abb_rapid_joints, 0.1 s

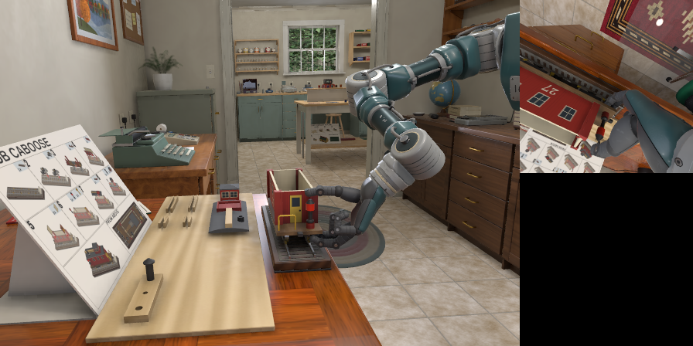R joints 74 10 -104 84 30 -89 -68, 623 -18 97, 89 -44 -11, -10 5 -99, 76, tips 15 1 125, 24 92 125, 6 93 125, -10 40 66, -21 39 60. Torso joints 673. Base. Camera 936 652 358, -28 -93 -23, -95 30 -3
MoveAbsJ [74.1,9.9,-103.9,84.3,30.1,-88.9,-67.8], vmax, fine, tool0;
g_MoveTo 76.2;
Set_thumb [14.7,1.4,124.8];
Set_index [23.9,92.4,125.4];
Set_middle [6.0,92.7,125.5];
Set_ring [-10.3,40.3,65.9];
Set_little [-21.4,39.2,59.6];
Set_torso [672.7];
Set_base [0.0,0.0,0.0];

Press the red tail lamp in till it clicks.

MoveAbsJ [74.1,10.0,-103.9,84.0,30.1,-88.4,-68.2], vmax, fine, tool0;
g_MoveTo 75.8;
Set_thumb [14.7,1.5,124.8];
Set_index [23.9,92.3,125.4];
Set_middle [6.0,93.3,125.0];
Set_ring [-10.4,40.5,65.9];
Set_little [-21.2,39.1,59.0];
